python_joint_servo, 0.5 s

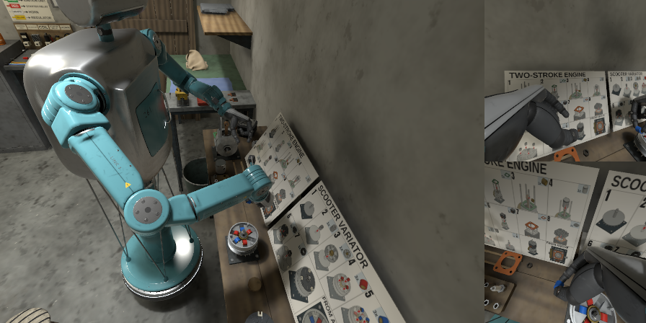R joints 52 37 -58 82 72 -71 43, 478 -161 157, -49 39 -78, 86 8 -50, 3, tips 15 34 124, 16 58 125, 7 45 63. L joints 19 43 -42 127 16 -52 94, 432 90 231, 19 -72 -67, -97 -25 0, 15, tips 15 -26 124, 15 -69 125, 6 -44 74. Torso joints 445. Base. Camera 445 -732 836, -1 75 -66, 100 6 6
right.servo_j([0.914, 0.648, -1.020, 1.428, 1.255, -1.242, 0.748])
right.gripper.move(0.003)
right.move_thumb(0.015, 0.034, 0.124)
right.move_index(0.016, 0.058, 0.125)
right.move_middle(0.007, 0.045, 0.063)
left.servo_j([0.325, 0.743, -0.740, 2.216, 0.274, -0.916, 1.633])
left.gripper.move(0.015)
left.move_thumb(0.015, -0.026, 0.124)
left.move_index(0.015, -0.069, 0.125)
left.move_middle(0.006, -0.044, 0.074)
torso.move(0.445)
base.move(0.000, 0.000, 0.000)

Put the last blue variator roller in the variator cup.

right.servo_j([0.918, 0.699, -1.007, 1.396, 1.297, -1.171, 0.298])
right.gripper.move(0.000)
right.move_thumb(0.017, 0.044, 0.121)
right.move_index(0.018, 0.047, 0.122)
right.move_middle(0.007, 0.044, 0.063)
left.move_index(0.015, -0.068, 0.125)
left.move_middle(0.006, -0.043, 0.073)
